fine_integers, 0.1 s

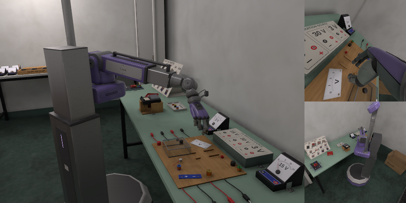R 142 -673 105, 1 1 -100, -47 -88 -1, 33, tips 15 23 122, 24 71 123, 7 72 123, -9 31 78, -18 32 70. Base. Camera -777 -1274 606, 67 68 -31, 71 -71 -4
14231,-67252,10487,-30402,7517,-198,3315,1530,2328,12181,2359,7132,12309,659,7154,12281,-888,3112,7836,-1842,3203,7037,0,0,0

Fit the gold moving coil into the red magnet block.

8826,-71738,9405,-29551,10690,7,3356,1535,2317,12181,2359,7151,12311,656,7113,12316,-890,3098,7773,-1772,3281,7037,13,9,2
